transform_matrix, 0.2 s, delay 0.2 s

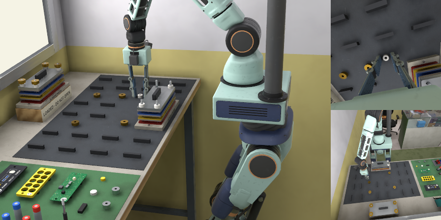R 455 -153 23, 0 -1 -100, -100 -2 0, 34. Base. Camera -194 1584 776, 27 -87 -41, -96 -28 -5
matrix: 0.018 -1.000 0.002 0.455 -1.000 -0.018 -0.007 -0.153 0.007 -0.002 -1.000 0.023; gripper: 0.034
base: 0.000 0.000 0.000

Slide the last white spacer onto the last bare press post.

matrix: 0.018 -1.000 0.000 0.455 -1.000 -0.018 -0.007 -0.153 0.007 0.000 -1.000 0.023; gripper: 0.012
